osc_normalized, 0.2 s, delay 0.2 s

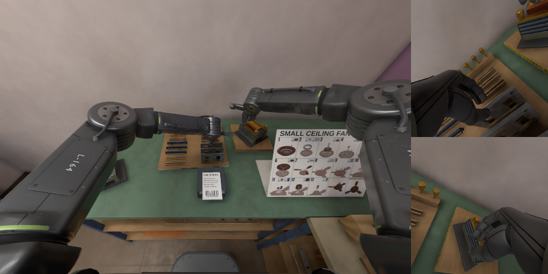R 655 -186 1019, -6 5 -100, 94 -34 -7, 14, tips 13 26 104, 20 52 105, 5 53 105, -8 34 55, -18 33 50. L 601 -24 955, 0 0 -100, -100 -7 0, 14, tips 13 -26 104, 20 -52 105, 5 -52 105, -9 -34 55, -18 -32 50. Base. Head 0 46. Camera 134 6 1463, 69 0 -72, 0 -100 0

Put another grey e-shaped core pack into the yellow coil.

[0.000, 0.000, 0.000, 0.000, 0.000, 0.000, 0.67, 0.000, 0.000, 0.000, 0.000, 0.000, 0.000, 0.000, 0.000, 0.000, 0.000, 0.000, 0.000, 0.000, 0.000, 0.000, 0.006, 0.004, -0.051, 0.000, 0.000, 0.000, 0.65, 0.000, 0.000, 0.000, 0.000, 0.000, 0.000, 0.000, 0.000, 0.000, 0.000, 0.000, 0.000, 0.000, 0.000, 0.000, 0.000, 0.000, 0.000, 0.000, 0.000]
